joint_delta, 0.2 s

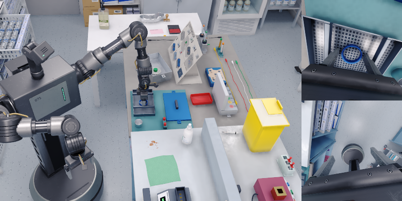R joints 124 8 -113 83 -77 35 162, 555 -100 253, 0 0 -100, 0 -100 0, 110. L joints -24 127 -37 126 -20 -1 -7, 261 557 25, 0 0 -100, 79 -61 0, 74. Torso joints 722. Base. Camera 1319 -423 1532, -49 49 -72, 68 74 4

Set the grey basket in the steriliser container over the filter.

L501501499500500501495460 B500500500
